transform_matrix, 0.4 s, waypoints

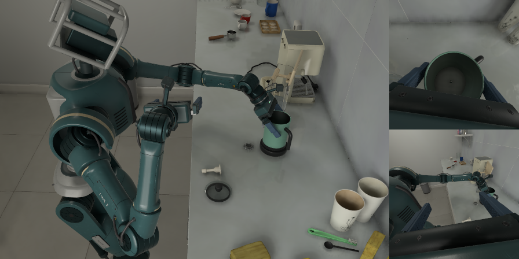R 323 -181 414, 19 93 -31, 97 -15 17, 110. L 695 112 118, 63 -23 -74, -35 -94 -1, 110. Base. Camera 375 -1028 986, -1 79 -62, 100 1 1
right matrix: -0.112 0.975 0.194 0.323 0.338 -0.146 0.930 -0.181 0.934 0.170 -0.313 0.414; gripper: 0.110
left matrix: 0.691 -0.354 0.630 0.695 -0.265 -0.935 -0.234 0.112 0.672 -0.005 -0.740 0.118; gripper: 0.110
base: 0.000 0.000 0.000

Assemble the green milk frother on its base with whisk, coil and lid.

right matrix: -0.112 0.975 0.194 0.322 0.338 -0.146 0.930 -0.181 0.934 0.170 -0.313 0.414
left matrix: 0.603 -0.485 0.634 0.668 -0.465 -0.859 -0.215 0.122 0.649 -0.165 -0.743 0.150
